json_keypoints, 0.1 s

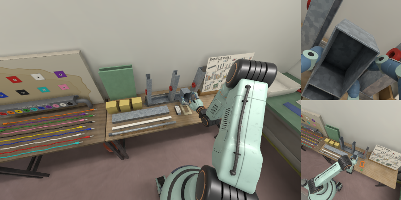R 528 -211 138, 98 6 -20, 7 -100 6, 52, tips 0 -48 146, 20 17 144, -21 17 143. Base. Head -12 50. Camera 45 193 759, 63 -13 -77, -21 -98 0
{"arm": {"points": [410.6, -217.8, 162.2, 525.4, -175.5, 135.4, 530.4, -246.9, 140.0], "thumb": [0.0, -48.4, 146.4], "index": [19.9, 17.3, 144.1], "middle": [-20.8, 16.8, 143.5]}, "base": [0.0, 0.0, 0.000], "head": [-0.208, 0.874]}

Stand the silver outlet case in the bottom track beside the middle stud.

{"arm": {"points": [442.6, -217.5, 141.8, 559.0, -178.6, 130.9, 564.2, -234.6, 131.3], "thumb": [0.0, -11.3, 136.0], "index": [20.8, -7.3, 138.3], "middle": [-20.7, -7.2, 138.4]}}
